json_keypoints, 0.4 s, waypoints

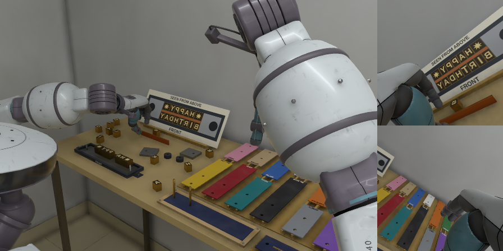R 650 -320 287, 0 0 -100, 100 0 0, 119, tips 21 -14 152, 30 130 154, 6 130 155. L 849 291 62, 38 18 -91, -90 -17 -41, 17, tips 21 -32 153, 23 -84 155, 9 -54 93. Base. Camera 25 -616 562, 71 59 -38, 64 -77 1
{"right": {"points": [650.2, -320.2, 406.8, 580.8, -320.2, 286.7, 719.8, -320.2, 286.8], "thumb": [21.3, -13.6, 151.9], "index": [30.0, 129.6, 153.6], "middle": [5.7, 130.3, 154.5]}, "left": {"points": [802.9, 269.0, 171.1, 832.0, 287.5, 54.7, 865.1, 293.9, 69.8], "thumb": [21.3, -31.9, 152.7], "index": [23.0, -84.4, 154.6], "middle": [8.6, -54.1, 93.0]}, "base": [0.0, 0.0, 0.000]}

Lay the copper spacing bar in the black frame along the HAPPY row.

{"right": {"points": [650.5, -320.2, 406.5, 581.1, -320.3, 286.5, 720.1, -320.3, 286.6]}, "left": {"points": [824.5, 250.6, 164.8, 859.0, 269.5, 50.7, 882.6, 274.2, 61.7], "thumb": [21.4, -37.8, 152.7], "index": [23.6, -76.7, 154.7], "middle": [8.6, -54.2, 93.2]}}
